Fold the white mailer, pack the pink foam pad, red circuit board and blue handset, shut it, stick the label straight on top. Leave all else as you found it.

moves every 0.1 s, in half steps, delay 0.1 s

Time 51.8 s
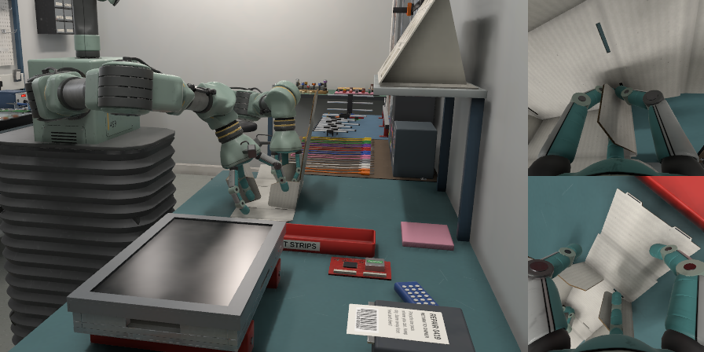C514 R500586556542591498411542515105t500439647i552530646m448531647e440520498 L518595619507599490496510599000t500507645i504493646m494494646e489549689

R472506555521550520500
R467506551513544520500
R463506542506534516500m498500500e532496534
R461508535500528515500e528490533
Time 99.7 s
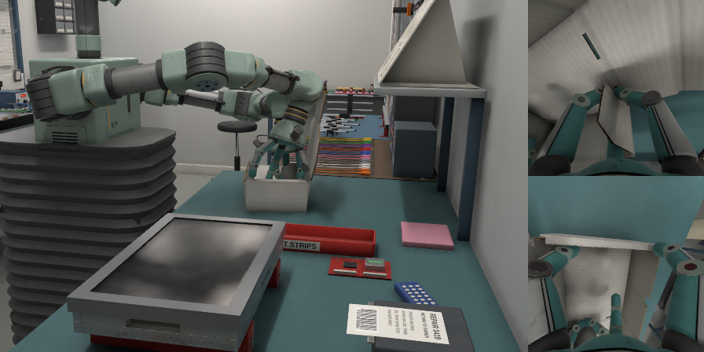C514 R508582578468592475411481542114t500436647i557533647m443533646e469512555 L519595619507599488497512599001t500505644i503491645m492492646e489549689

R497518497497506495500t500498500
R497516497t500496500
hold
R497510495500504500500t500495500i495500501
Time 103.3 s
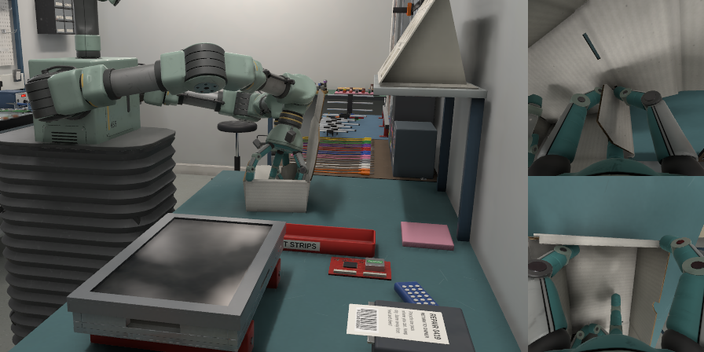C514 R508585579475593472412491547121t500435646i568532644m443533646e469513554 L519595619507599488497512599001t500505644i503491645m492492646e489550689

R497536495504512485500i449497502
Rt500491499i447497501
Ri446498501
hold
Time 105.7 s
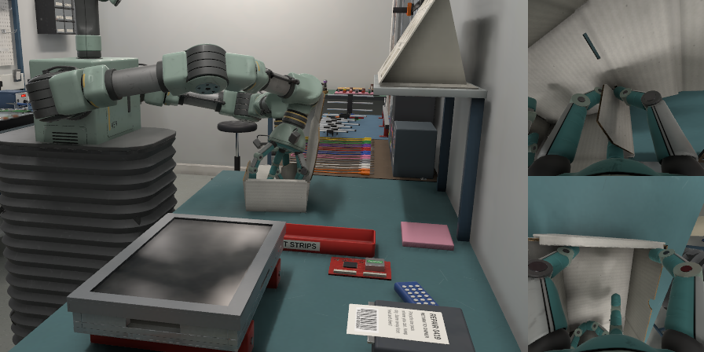C514 R508584578468592476413482545111t500435646i548534647m443533646e469514555 L519595619507599488497512599001t500505644i503491645m492492646e489549689

Rt500495499i509501499
Ri510500499
R500498492t500495500i511500499
Ri512500499
Ri513500499
R500498492498502499500i514500498
Ri515500498
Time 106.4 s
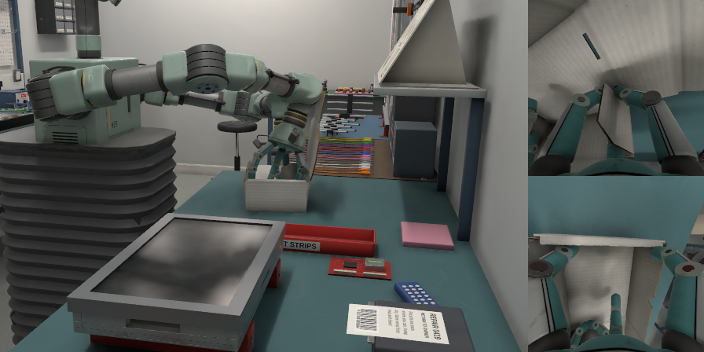C514 R508583579468592476413482546113t500434647i551534647m443533646e469513555 L519595619507599488497512599001t500505644i503491645m492492646e489549689

Ri516499498
Rt500496499i517499497
Ri518499497
R501498490498502499500i519499497
R502494494496508501500i520499496
R503490497495512503500i521499496
R500488492497504503500t500497499i520500496
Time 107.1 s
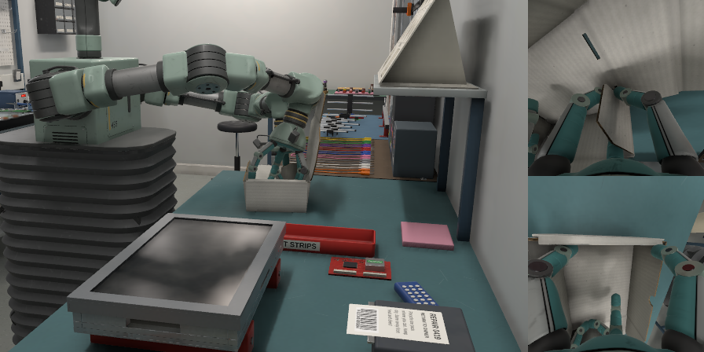C514 R508583579468592476414482547114t500433647i553533647m443533646e469514555 L519595619507599488497512599001t500505644i503491645m492492646e489549689

R497490487501494502500i499501500
R496492486501492502500i488501502
Ri487500502
hold
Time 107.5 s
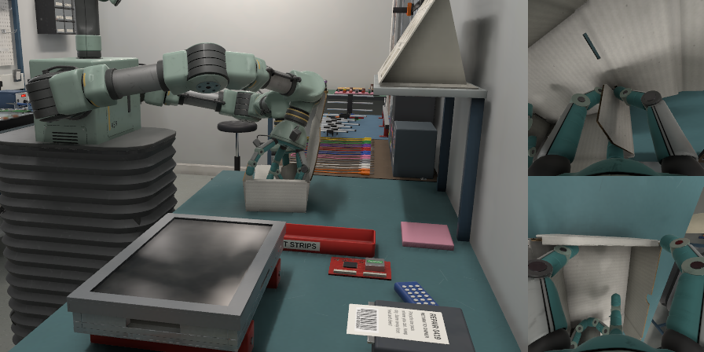C514 R508582578466591477414479546121t500434646i565533645m443533646e469513556 L519595619507599488497512599001t500505644i503491645m492492646e489549689

Ri496500501
hold
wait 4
R500504494497504497500
R500510494497504495500
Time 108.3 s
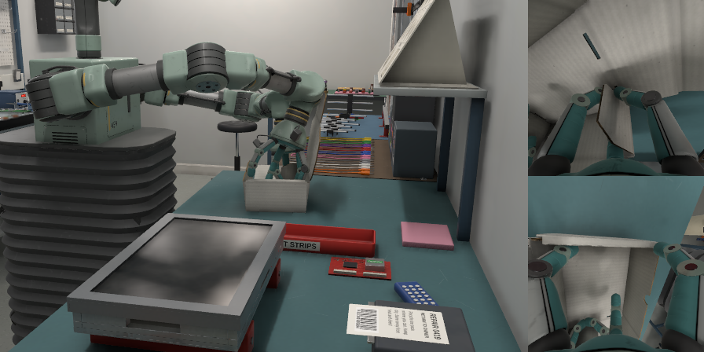C514 R507581578465591477413478545116t500434646i557533647m443533646e469513556 L519595619507599488497512599001t500505644i503491645m492492646e489549689

R498516493496504493500
R498520493496504493500t500496500
R498520493496504493500
R496522493498504491500t500495500
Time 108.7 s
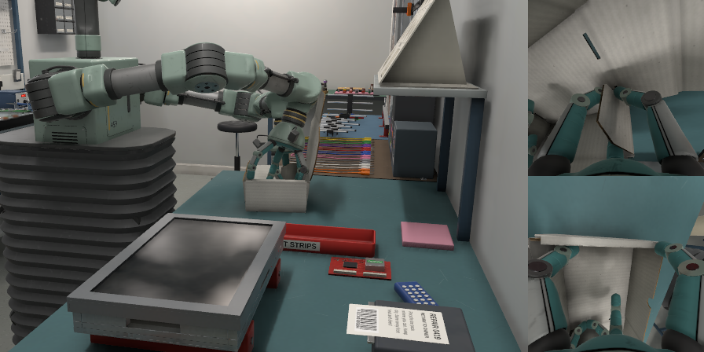C514 R507583578469592475413483545117t500435646i559534646m443533646e469513554 L519595619507599488497512599001t500505644i503491645m492492646e489549689

R496520493i497498501
Ri495498502
R498516491501502496500i493498502
R498516491t500495499i492498503
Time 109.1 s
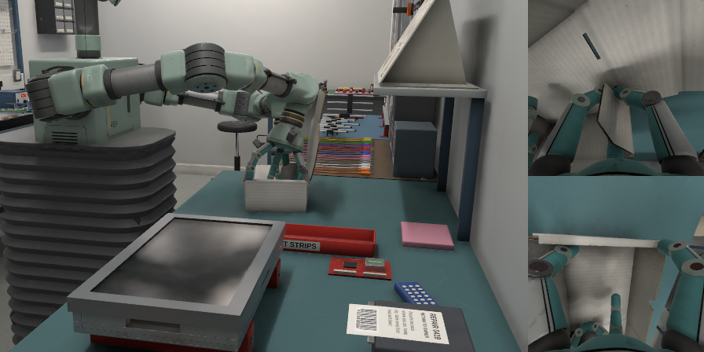C514 R507584578471592474412486546119t500434647i562534645m443533646e469513553 L519595619507599488497512599001t500505644i503491645m492492646e489550689

Ri490498503
Ri489497504
Ri488497504
Ri487497504
Ri486497504
Ri485496504
Ri484496504
hold
Rt500496499i483496504
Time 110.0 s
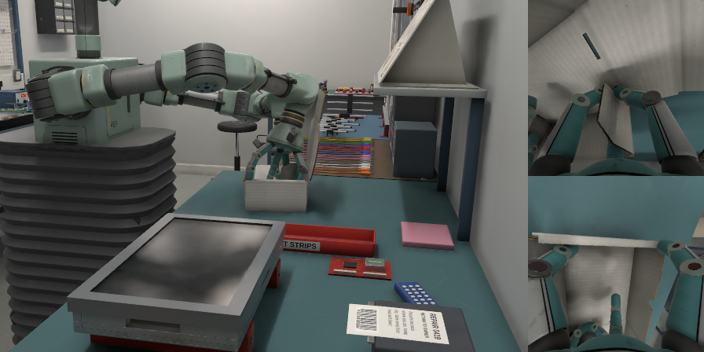C514 R507584578471592474412485545119t500434646i562534646m443533646e469513554 L519595619507599488497512599001t500505644i503491645m492492646e489550689

Ri482495504
R500518492502506494500t500497499
R502518492502508494500i481495503
R502518494502508494500t500497500i480495504
R502518494502508494500t500497500i479494503
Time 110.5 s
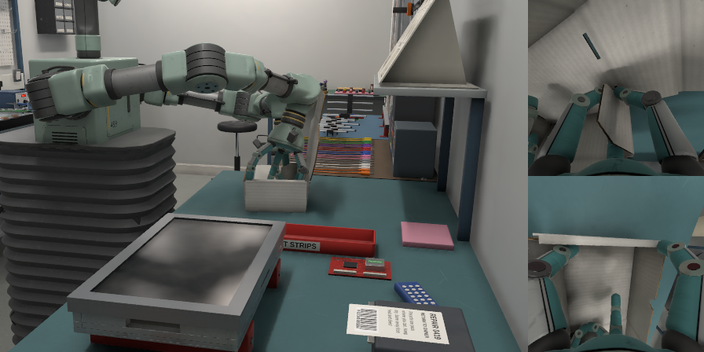C514 R507584579470592474413485547119t500434646i561535646m443533646e469513555 L519595619507599488497512599001t500505644i503491645m492492646e489550689

Ri478494503
Ri477493503
Rt500497500i476493503
Ri475493503
Ri474492503
Ri473492503
hold
Ri472491502
Rt500498500i471491502
Ri470490502
Ri469490502
hold
Ri468489501
R500522494503506490500i467489501
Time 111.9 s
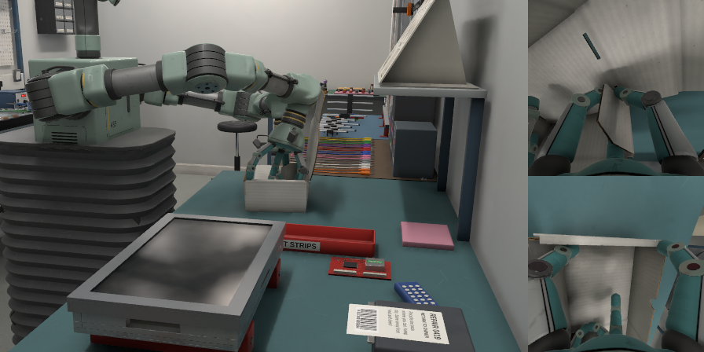C514 R507584579470592473413485547118t500435646i561535646m443533646e469514556 L519595619507599488497512599001t500505644i503491645m492492646e489550689

R500526494501508488500i466488501
R498528493502508486500
R498530493502506484500i464488501
R498530491i462487501
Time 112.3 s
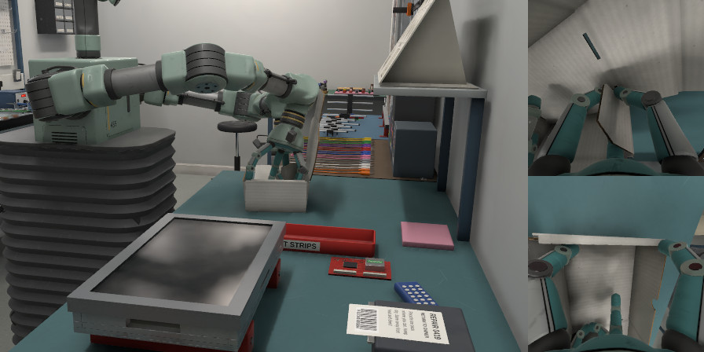C514 R507584579471592473413487548119t500434647i561536645m443533646e469513555 L519595619507599488497512599001t500505644i503491645m492492646e489550689

Ri486492500
Ri518505500
Ri526508500
Rt500495499i521507499
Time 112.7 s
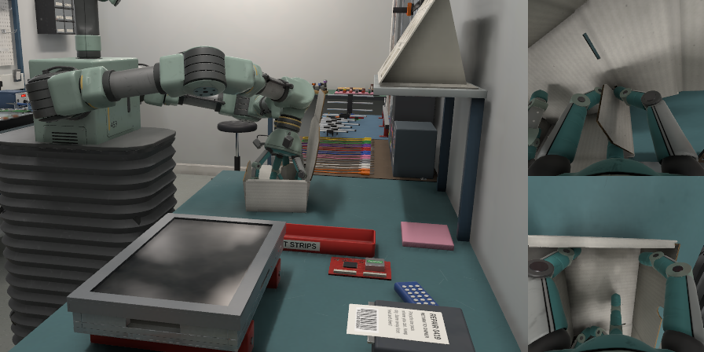C514 R507588579477594475413491548102t500437647i541527648m443533646e469515550 L519595619507599488497512599001t500505644i503491645m492492646e489549689

Rt500494499i511504499
Rt500493499i509503499
Rt500492499i510502499
Ri510502498
Rt500491499i511502498
Ri511502498
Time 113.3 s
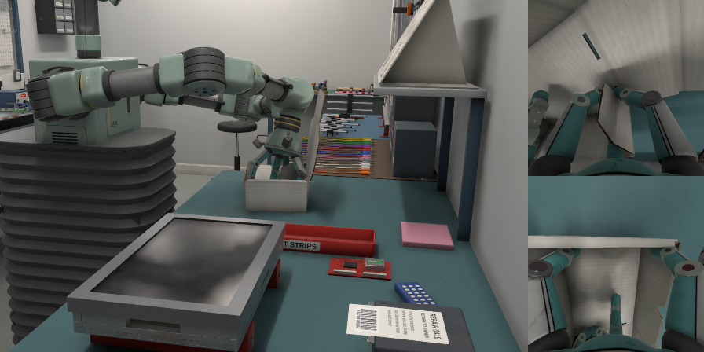C514 R507588579477594475413492549111t500437647i552532647m443533646e468515550 L519595619507599488497512599001t500505644i503491645m492492646e489549689

Rt500491499i512502498
Rt500491499i512502498
Rt500491499i513501498
R500502492m513493501
Rm515492501
Rm510494502
Rt500493499i511500498m515492499
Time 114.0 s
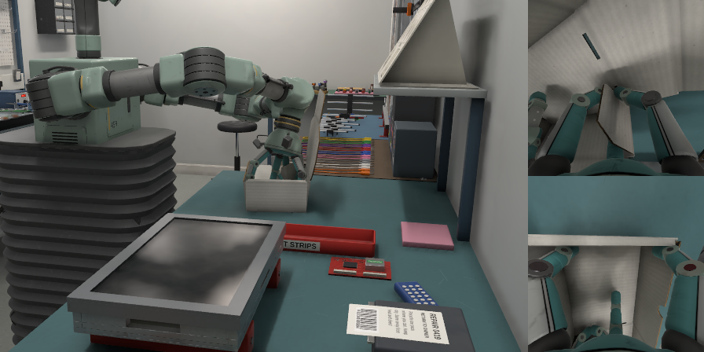C514 R507588579477594475413491549107t500434647i554533647m452528647e469515550 L519595619507599488497512599001t500505644i503491645m492492646e489549689

Rm514492498
Rm514492498
Rm514492496
Rm514492496
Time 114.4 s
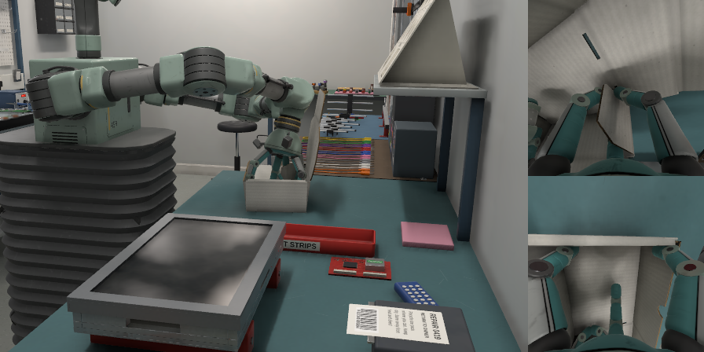C514 R507588579477594475413491549095t500435647i554533647m467519646e469515550 L519595619507599488497512599001t500505644i503491645m492492646e489549689

Rm513492495
Rt500494499i510500499m513492494
Rm512493493
hold
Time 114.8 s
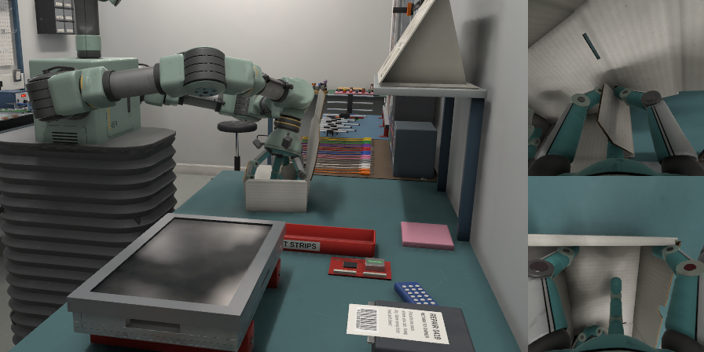C514 R507588579477594475413491549083t500435647i554533647m483509641e469515550 L519595619507599488497512599001t500505644i503491645m492492646e489549689

hold
R502492492499506504500
R504482495497510510500
R505470495498510516500
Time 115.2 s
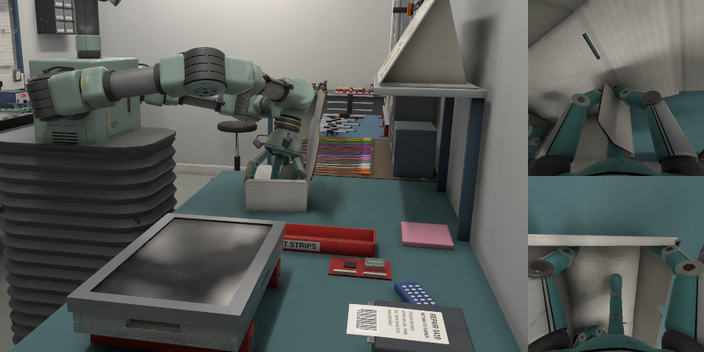C514 R507587579476594476414490550077t500435647i555533647m491505636e469515551 L519595619507599488497512599001t500505644i503491645m492492646e489549689

R506466493499506518500i506499499m511494491
R502468486501494517500
R498474479507480512500i505500499m510494491
R492482471513468506500m509495490
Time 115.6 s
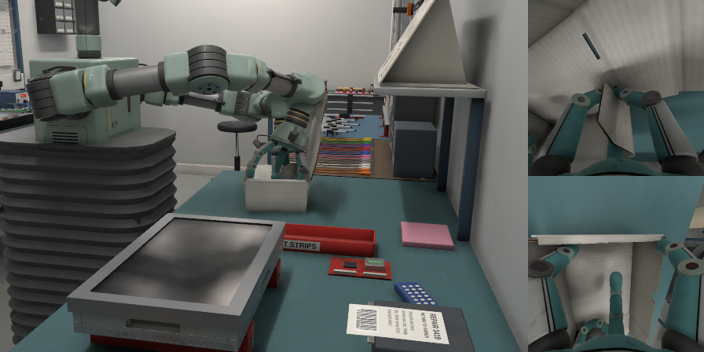C514 R508583580466591477416482552077t500434647i561533647m497502631e469514558 L519595619507599488497512599001t500505644i503491645m492492646e489549689

R490490468514462502500m509495490
R492496475509474498500m508495489
Rm507496489
Rm507496488
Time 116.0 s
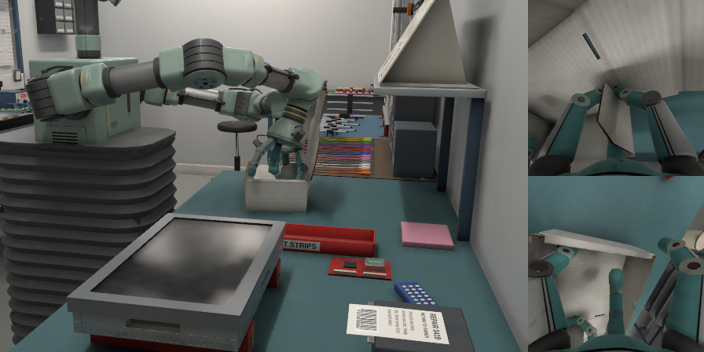C514 R506580575467592477408474528084t500434647i564533646m509495618e468510552 L519595619507599488497512599001t500505644i503491645m492492646e489549689

Rm506496488
R500500500500500500500m505497488 L500500500500500500500
Rm503498490
Rm501499492
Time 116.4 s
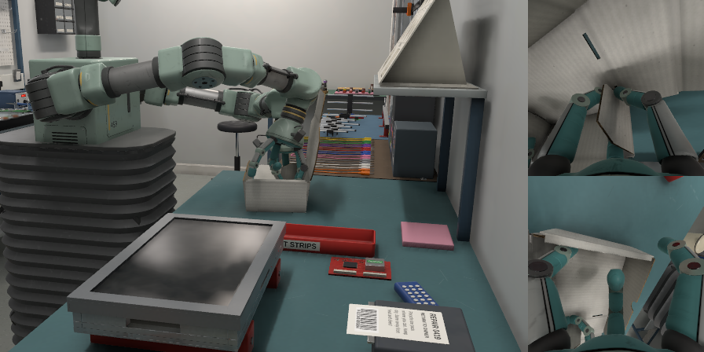C514 R506580575468592477407474527089t500433647i565533646m516491605e468510551 L519595619507599488497512599001t500505644i503491645m492492646e489549689

Rm500500495
hold
L497508503
R499496496498502499500 L495524509503500503500
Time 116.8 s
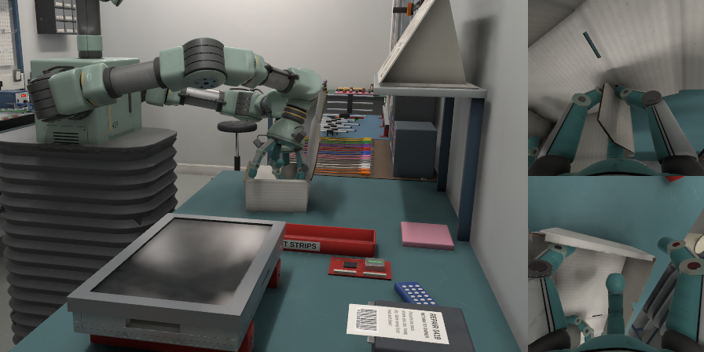C514 R507580575467592477407474526093t500430646i565533646m518489596e468510551 L519595618507599488497512599000t500506645i504492646m493493646e489549690

R500498492496502499500 L493538510507498506500
L493540510
hold
hold
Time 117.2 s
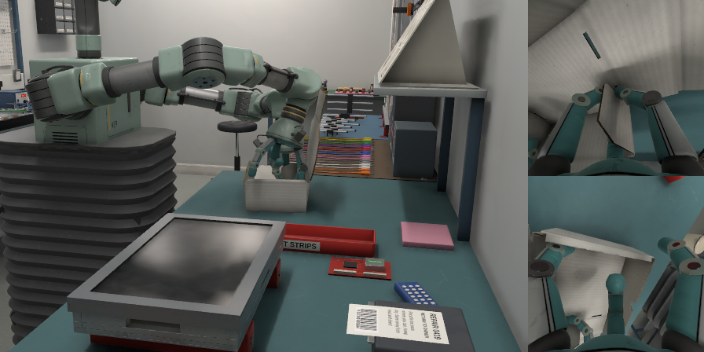C514 R506580575468592477407474526093t500429646i565533646m518490595e468510551 L519595618507599489497512599001t500505645i503491645m493492646e489549689

hold
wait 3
R499498483502486499500
R495498472507468496500 L493540510
R493498465512456495500
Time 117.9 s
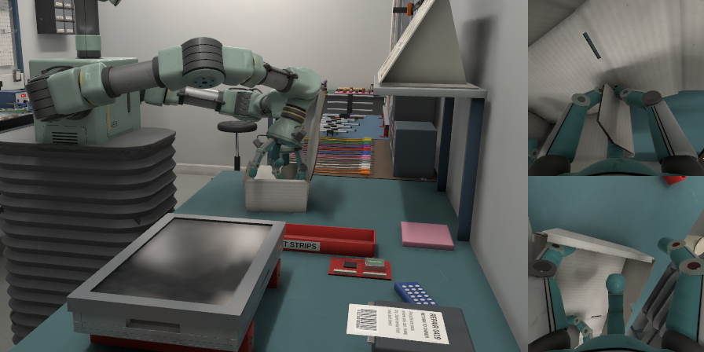C514 R506580575469592476406474523092t500430646i565533646m518490595e468510551 L519595618507599488497512599001t500505645i503491645m493492646e489549689

R493498465510452494500
R497500466504452493500
R501502467498452491500
R505504468494452490500
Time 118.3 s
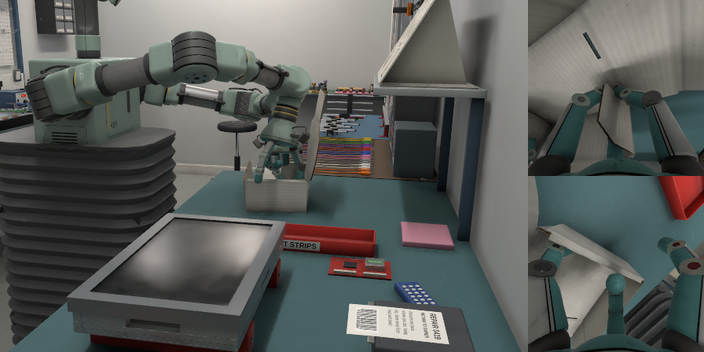C514 R505580569480595475403477490092t500430646i565533646m518490595e464507541 L519595618507599489497512599001t500505645i503491645m493492646e489549689

R506504471493450490500
R510506472489452489500
R513506475483452487500
R513506477481454486500
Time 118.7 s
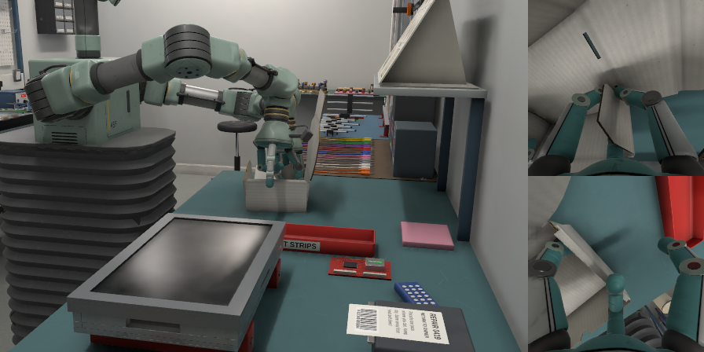C514 R507581563496594467411482459093t500429646i565533646m518490595e462504536 L519595618507599489497512599001t500505645i503491645m493492646e489549689

R512506478481454486500
R512506480481456486500
R514508481480456484500
R513508483478454483500
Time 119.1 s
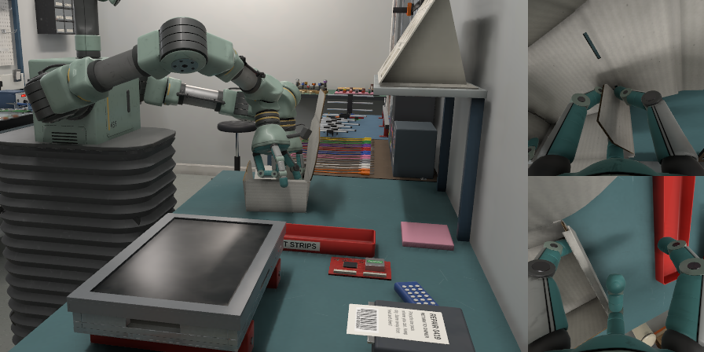C514 R509582559513590459423483438094t500428646i565533646m518490595e460501534 L519595618507599489497512599001t500505645i503491645m493492646e489549689

R513508485478456483500
R511506489478458483500
R509506490476462483500
R508504492476464483500
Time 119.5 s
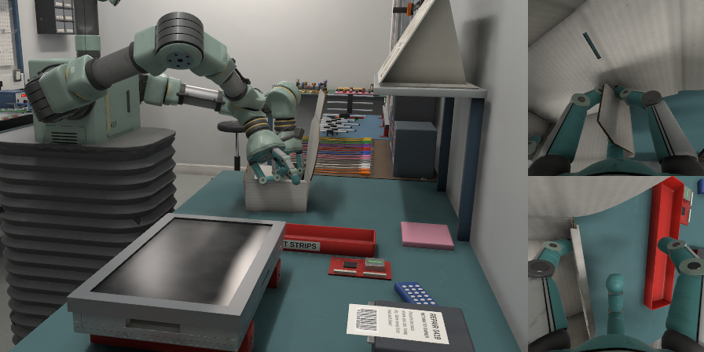C514 R513583556539580454445480419095t500427646i565533646m518490595e459498533 L519595618507599489497512599001t500505645i503491645m493492646e489549689

R508504494478466483500
R507502498484478489500
hold
hold
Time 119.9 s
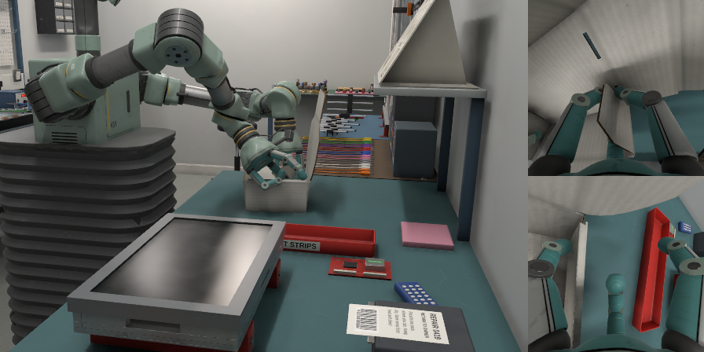C514 R514583555557568455461474412095t500426645i565533646m518490595e458497534 L519595618507599489497512599001t500505645i503491645m493492646e489549689

R500500500
hold
hold
hold
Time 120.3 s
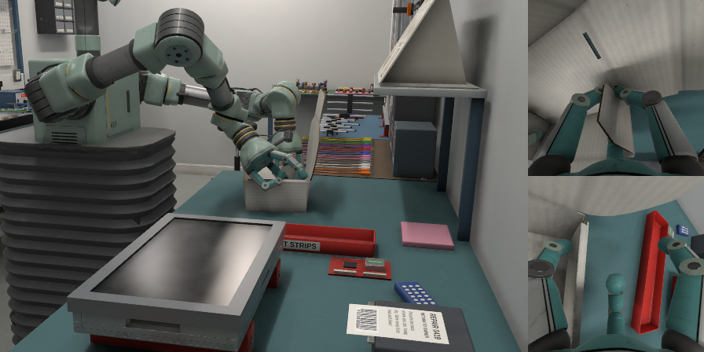C514 R515583555557568454461473412095t500426645i565533646m518490595e459497534 L519595618507599489497512599001t500505645i503491645m493492646e489549689

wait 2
R497502495494500498500
R496506491488502497500
R498512493487500496500
R502516499487498496500
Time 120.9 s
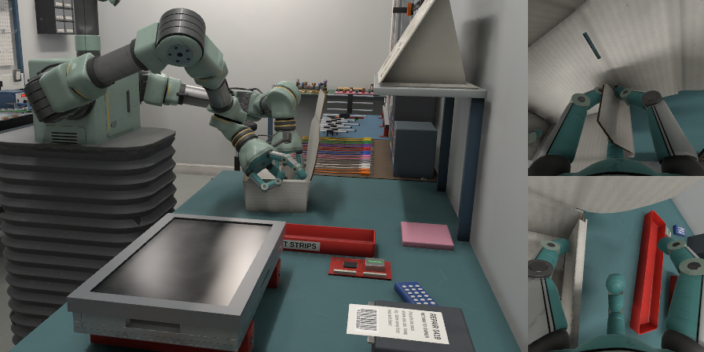C514 R514584554559565452461471413097t500424645i565533646m518490595e459497535 L519595618507599489497512599001t500505645i503491645m493492646e489549689

hold
R502506499
R501502498498500499500
hold
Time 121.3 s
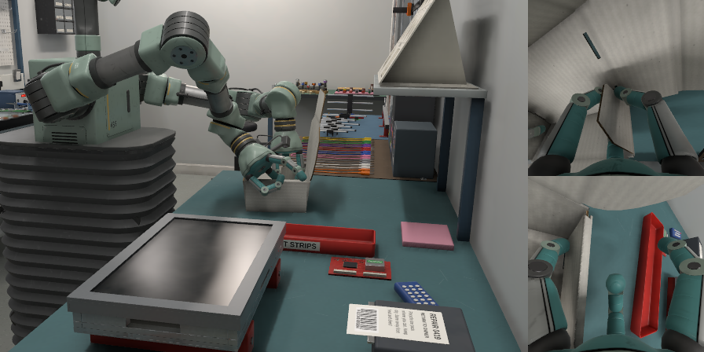C514 R514585554560562450462468413097t500424645i565533646m518490595e461498538 L519595618507599489497512599001t500505645i503491645m493492646e489549689

hold
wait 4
R501506496494500498500
R501510496493500494500
R501512496491502493500
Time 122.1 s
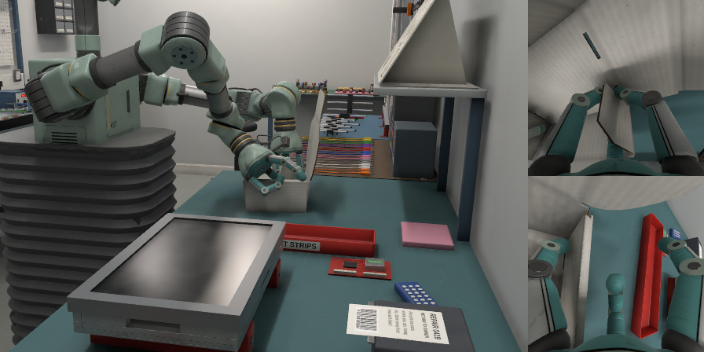C514 R514586554561561450462468413097t500424645i565533646m518490595e461498538 L519595618507599489497512599001t500505645i503491645m493492646e489549689

R502514494492502492500
R502514492491500493500
hold
hold
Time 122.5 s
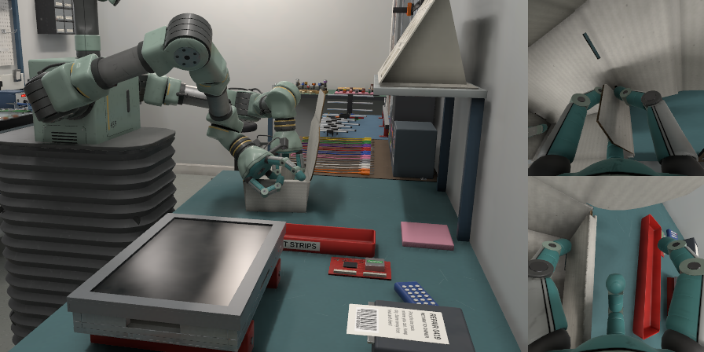C514 R515586555562559448460467414096t500426645i565533646m518490595e462499541 L519595619507599488497512599001t500505644i503491645m493492646e489549689

R503510490495500496500
hold
hold
hold
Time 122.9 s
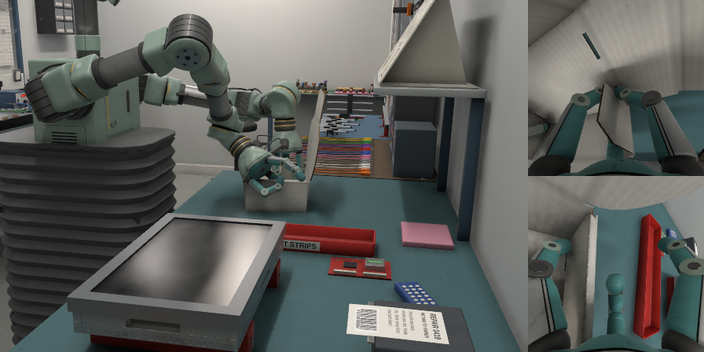C514 R515586555562558448460467415096t500425645i565533646m518490595e462500542 L519595619507599488497512599001t500505645i503491645m493492646e489549689

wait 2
R503512488495496496500
R506514487495494496500
R506516485495492495500
R507518483495492495500
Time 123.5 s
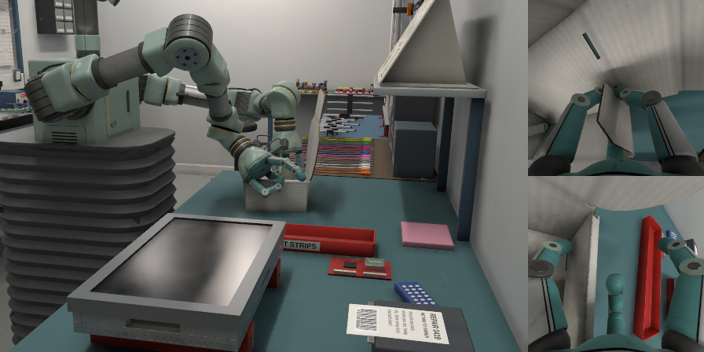C514 R515587555563558449461467414095t500426645i565533646m518490595e462500541 L519595619507599488497512599001t500505644i503491645m492492646e489549689

R507520481493492494500
R507520481493490494500
R508520479
hold
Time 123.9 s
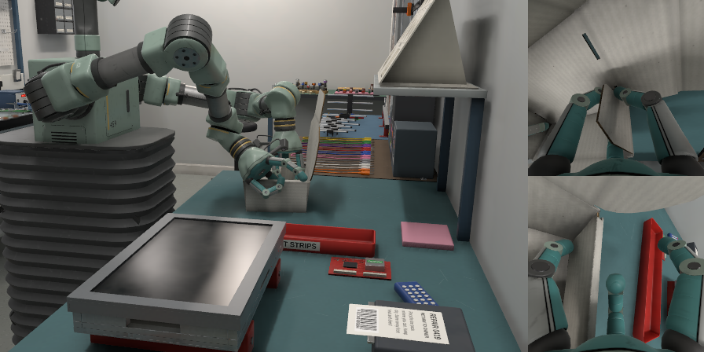C514 R515587556564559451464467413094t500428646i565533646m518490595e462500541 L519595619508599488497512599001t500505644i503490645m492492646e489550689

hold
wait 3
R506520479493496490500
R504520478493498490500
R503522480491500487500
